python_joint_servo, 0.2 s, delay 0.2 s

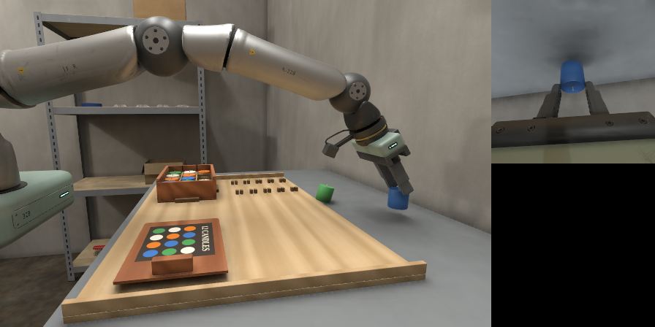R joints 6 69 1 39 -1 39 0, 878 -79 875, 53 -5 -85, 9 100 0, 37. Torso joints 495. Base. Camera 472 -553 1013, 16 97 -16, 99 -17 -1
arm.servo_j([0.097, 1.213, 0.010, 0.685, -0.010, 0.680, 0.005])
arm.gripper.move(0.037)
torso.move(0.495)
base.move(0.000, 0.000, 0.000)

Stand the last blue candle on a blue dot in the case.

arm.servo_j([0.049, 0.955, -0.008, 1.039, -0.017, 0.582, 0.047])
arm.gripper.move(0.027)
